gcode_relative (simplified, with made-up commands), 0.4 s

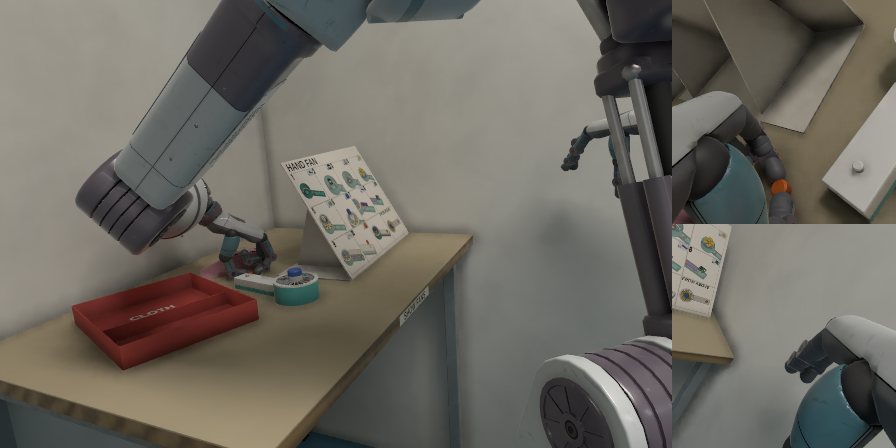R 512 -396 180, 34 5 -94, 93 15 34, 119, tips 21 -14 152, 30 130 154, 6 130 154. L 740 356 -1, 1 -1 -100, -26 97 -1, 3, tips 25 -41 133, 27 -75 135, 8 -54 89. Base. Camera -432 378 358, 96 -20 -21, -22 -97 -8

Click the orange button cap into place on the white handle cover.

T2 G91 G1 X-0.8 Y-0.5 Z9.6 A0.0 B0.0 C0.0 S0.0
T2 M100 (thumb) -0.7 -1.4 -0.6
T2 M100 (index) -0.6 1.8 -0.2
T2 M100 (middle) 0.0 0.2 -5.7
